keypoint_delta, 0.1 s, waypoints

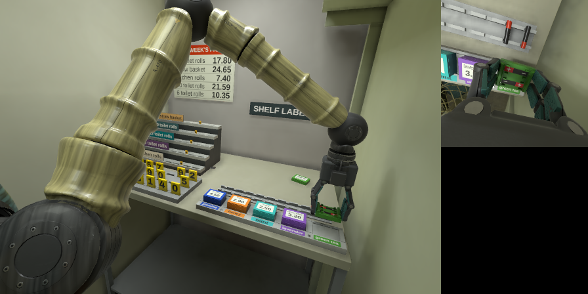R 328 330 501, 1 100 0, 90 -1 -44, 65. Camera 1249, 1 30 95, 100 -4 0

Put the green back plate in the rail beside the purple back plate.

R493519478506500493492500507
